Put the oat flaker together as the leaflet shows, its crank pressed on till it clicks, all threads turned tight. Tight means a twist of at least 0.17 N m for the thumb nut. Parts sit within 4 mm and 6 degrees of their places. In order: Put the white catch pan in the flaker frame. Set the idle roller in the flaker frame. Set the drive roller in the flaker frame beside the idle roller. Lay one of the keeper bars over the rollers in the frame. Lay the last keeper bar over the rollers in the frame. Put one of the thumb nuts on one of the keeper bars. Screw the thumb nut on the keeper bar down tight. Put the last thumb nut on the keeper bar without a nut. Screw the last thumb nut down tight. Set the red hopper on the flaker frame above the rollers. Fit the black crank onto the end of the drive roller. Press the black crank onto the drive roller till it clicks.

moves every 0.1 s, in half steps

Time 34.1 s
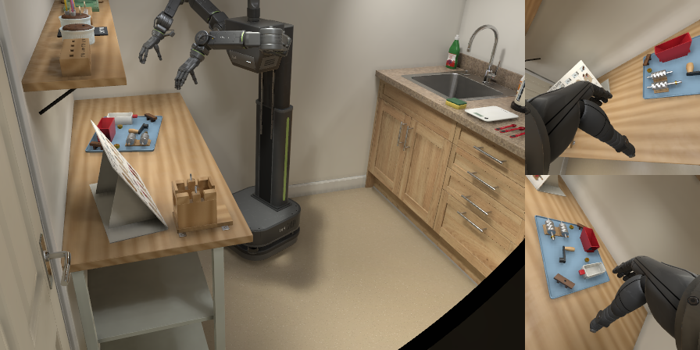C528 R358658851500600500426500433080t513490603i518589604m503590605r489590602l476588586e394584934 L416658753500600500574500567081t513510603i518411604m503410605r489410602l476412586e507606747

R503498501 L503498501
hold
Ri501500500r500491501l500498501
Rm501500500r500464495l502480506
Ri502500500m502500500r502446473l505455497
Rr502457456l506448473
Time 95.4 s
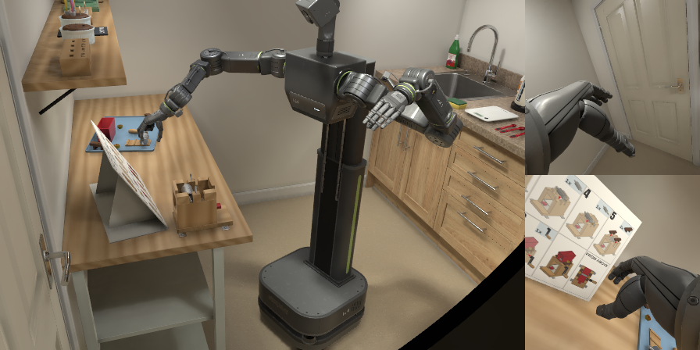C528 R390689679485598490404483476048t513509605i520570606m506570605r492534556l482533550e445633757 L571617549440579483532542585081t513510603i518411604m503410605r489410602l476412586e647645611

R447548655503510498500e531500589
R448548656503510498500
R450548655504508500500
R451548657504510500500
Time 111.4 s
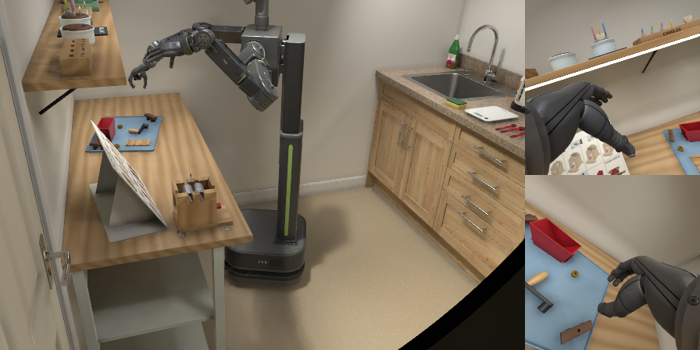C528 R348680816496600500400496498039t512513605i520565605m505565605r492534555l482533550e420627873 L401617695446579530582542538081t513510603i518411604m503410605r489410602l476412586e500645683

B505477478
B503486486
hold
hold
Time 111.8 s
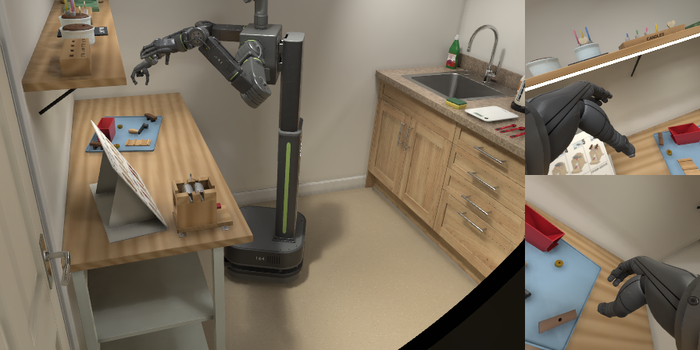C528 R348680827496600500400496501039t512513605i520565605m505565605r492534555l482533550e422627884 L396617704447579532584542535081t513510603i518411604m503410605r489410602l476412586e493645691

hold
hold
hold
hold
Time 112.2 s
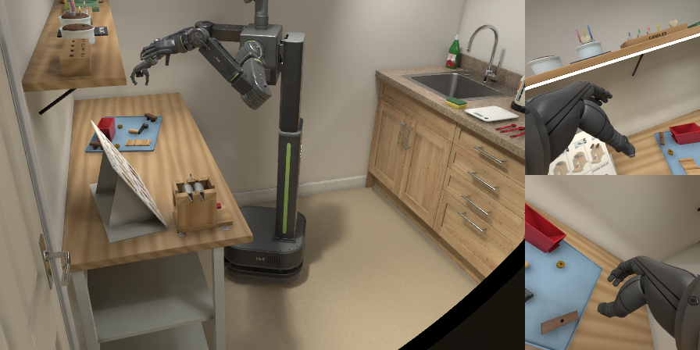C528 R348680826496600501400496501039t512513605i520565605m505565605r492534555l482533550e422627884 L396618703447579532584542535081t513510603i518411604m503410605r489410602l476412586e493645690

hold
hold
hold
hold
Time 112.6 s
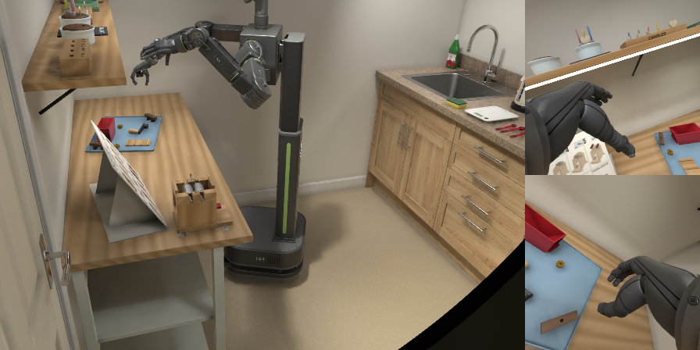C528 R348680826496600501400496501039t512513605i520565605m505565605r492534555l482533550e422627884 L396618703447579532584542535081t513510603i518411604m503410605r489410602l476412586e493645690

hold
hold
R508490502500494500500
R513484499499486498500
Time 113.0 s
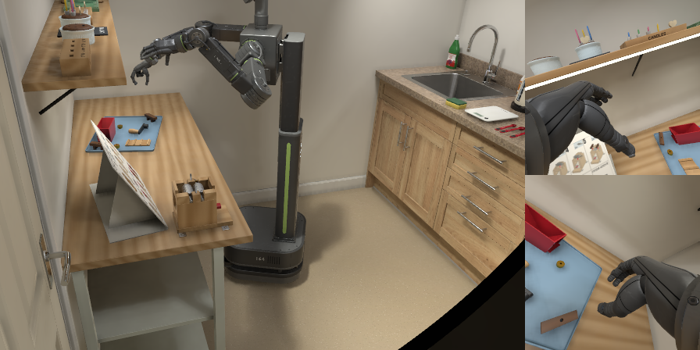C528 R348680826496600501400496500039t512513605i520565605m505565605r492534555l482533550e422627884 L396618703447579532584542535081t513510603i518411604m503410605r489410602l476412586e493645690

R524488497501468497500
R535504495502448496500
R541536494502428496500
R541570494501418497500
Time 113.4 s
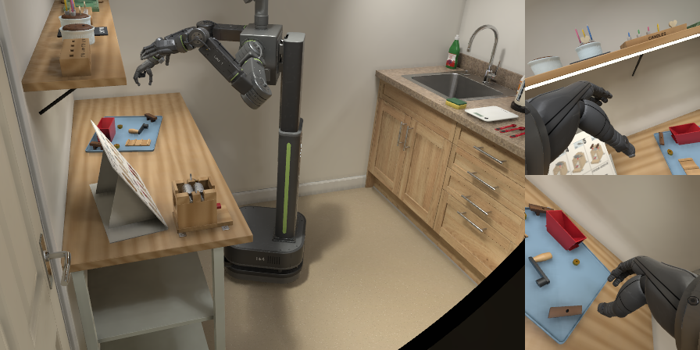C528 R353682825498600501404499471039t512513605i520565605m505565605r492534555l482533550e424628889 L396618703447579532584542535081t513510603i518411604m503410605r489410602l476412586e493645690

R535602495500416496500e511562526
R526624496499422498500e510576508
R515632498499434498500e507580489
R508626498497448499500e507580477
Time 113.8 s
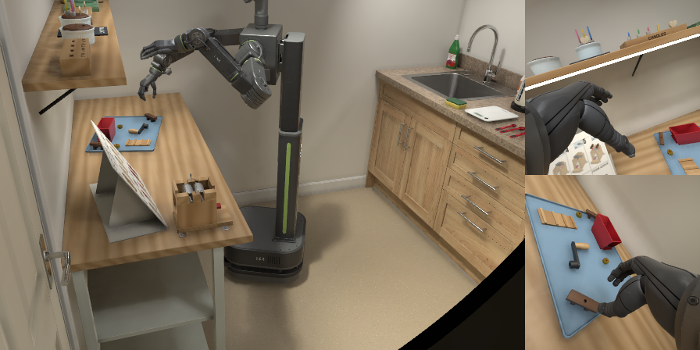C528 R357701824500600501424500435039t512513605i520565605m505565605r492534555l482533550e425639892 L396618703447579532584542535081t513510603i518411604m503410605r489410602l476412586e493645690

R504602500497466499500
R504574502
R504542502
hold
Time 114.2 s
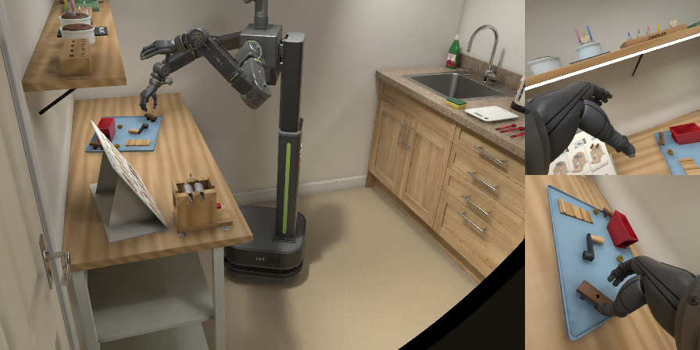C528 R357712824500600500431500427039t512513605i520565605m505565605r492534555l482533550e426648889 L396618703447579532584542535081t513510603i518411604m503410605r489410602l476412586e493645690

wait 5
R503498501
hold
hold
R502508499
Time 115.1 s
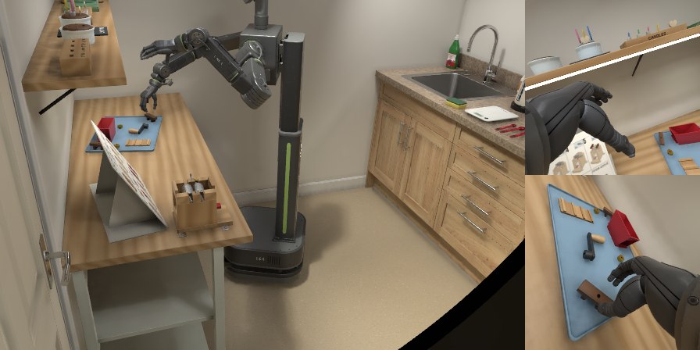C528 R357713824500600500431500427039t512513605i520565605m505565605r492534555l482533550e426648889 L396618703447579532584542535081t513510603i518411604m503410605r489410602l476412586e493645690

R503520498
R503532498
R503538501t500503500i500498500m500497500
R503538501t500505500i500496500m500495500
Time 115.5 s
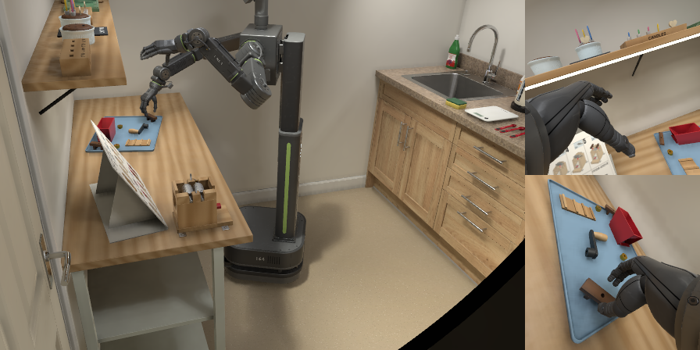C528 R357717823500600500432500427038t512513605i520565605m505564605r492534555l482533550e426651887 L396618703447579532584542535081t513510603i518411604m503410605r489410602l476412586e493645690

R503532501t500505500i500496500m500495500
R503520501t500505500i500496500m500495500
Rt500505500i500496500m500495500
Rt500505500i500496500m500495500
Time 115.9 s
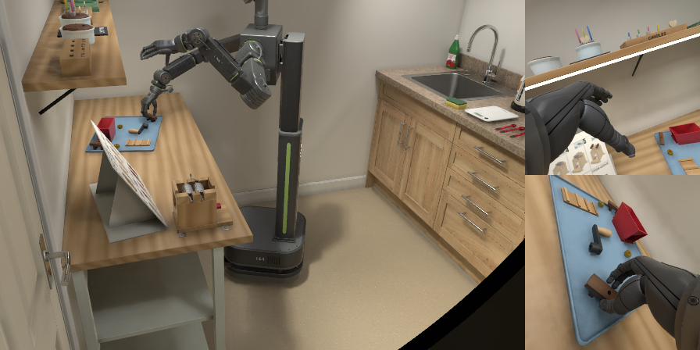C528 R357721823500600500431500427027t512519605i520560605m505558605r492534555l482533550e427653885 L396618703447579532584542535081t513510603i518411604m503410605r489410602l476412586e493645690

Rt500505500i500496500m500495500
Rt500505500i500496500m500495500
Rt500500499i500496501m500499500
Ri500496500m500500499
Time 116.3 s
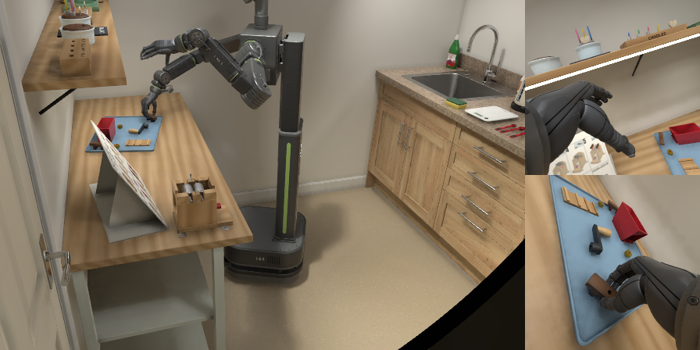C528 R357721823500600500431500427021t513522605i520555606m505555606r492534555l482533550e427653885 L396618703447579532584542535081t513510603i518411604m503410605r489410602l476412586e493645690

Rt501509498i500498499m500495498
Rt502518496i499496498m500492497r500500498l500500498
Rt502524493i499493497m499490496
Rt502521493r500500498
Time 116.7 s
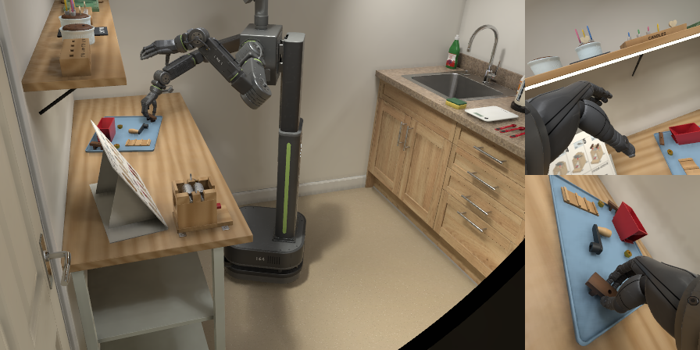C528 R357721823500600500431500427018t513524605i520555605m505554605r492534554l482533549e427653885 L396618703447579532584542535081t513510603i518411604m503410605r489410602l476412586e493645690

Rt501520493i499491497m499489496r500500498l501500498
R504492502r500500498
R504480502r500500498l501500498
R506460501
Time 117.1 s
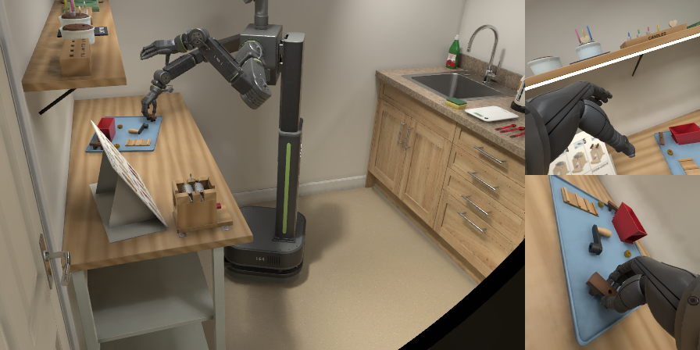C528 R357721823500600500431500427018t513524604i520555605m505554606r492534551l483533547e427653886 L396618703447579532584542535081t513510603i518411604m503410605r489410602l476412586e493645690

R510436501502498499500r500500498l500500498
R529414501e493440537
R554394500500500500500e499428559
R576386498m500489495r500501498l500501499
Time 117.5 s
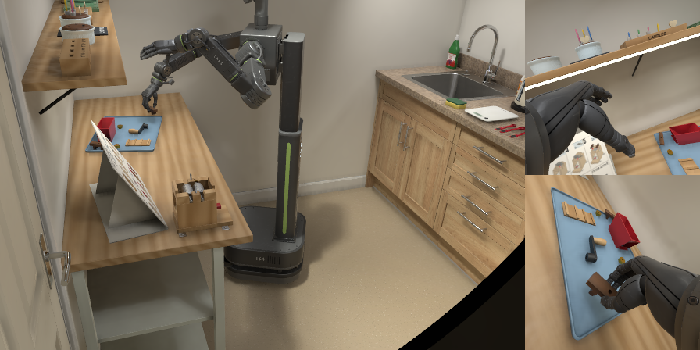C528 R360709823500600500432500427018t513524605i520555605m505554606r492534550l482533545e426645892 L396618703447579532584542535081t513510603i518411604m503410605r489410602l476412586e493645690

R588388498
R579404498
R561428500
R539452499
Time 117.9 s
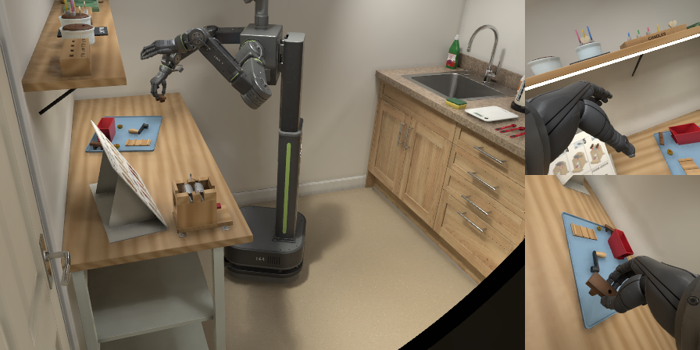C528 R372693822499600500431500427018t513524605i520555605m505554605r492535548l482534544e428636901 L396617703447579532584542535081t513510603i518411604m503410605r489410602l476412586e493645690

Rt500519493r500501499l500501499
hold
hold
R504498502
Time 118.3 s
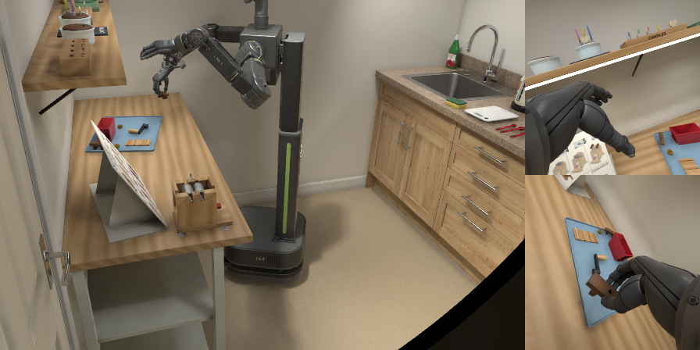C528 R374690822500600500432500427018t512524604i520555605m505554605r492536547l482535543e429634903 L396618703447579532584542535081t513510603i518411604m503410605r489410602l476412586e493645690

hold
hold
B501504504
B503511511
B505519520
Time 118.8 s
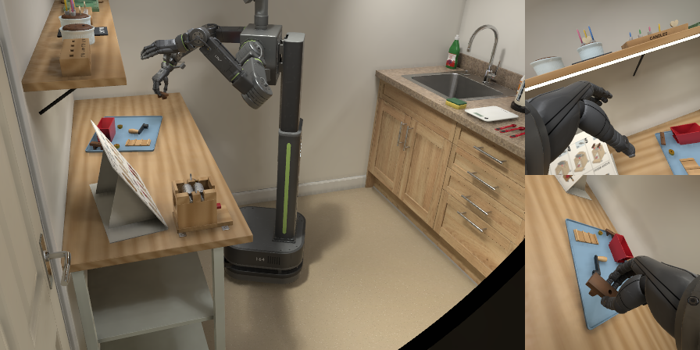C528 R374690820500600500432500426018t512524604i520555605m505554605r492536547l482535543e427634900 L397617701447579531583542536081t513510603i518411604m503410605r489410602l476412586e494645688

B506526529
B508533537
B509540544
B510547550
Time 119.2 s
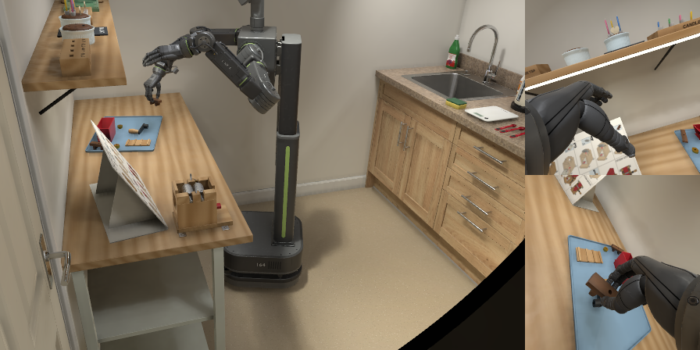C528 R369690793500600500440500420018t512524604i520555605m505554605r492536547l482535543e414634878 L404617677444579526579542544081t513510603i518411604m503410605r489410602l476412586e503645675

B511552556
B512556560
B512559564
B513562567
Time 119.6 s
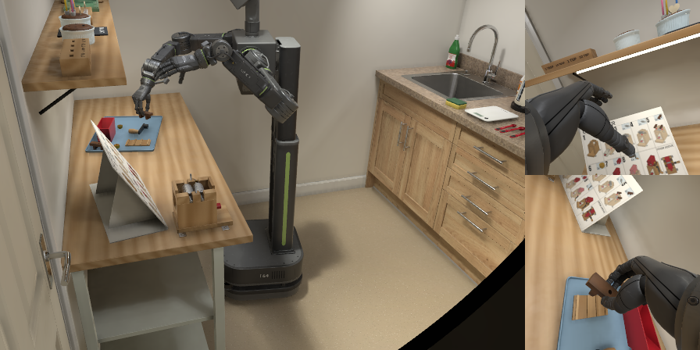C528 R368690746500600500455500411018t512524604i520555605m505554605r492536547l482535543e398634839 L422618638440579516571542557081t513510603i518411604m503410605r489410602l476412586e520645653

Rt502519494 B513564569
B513565570
B513564569
B513563568
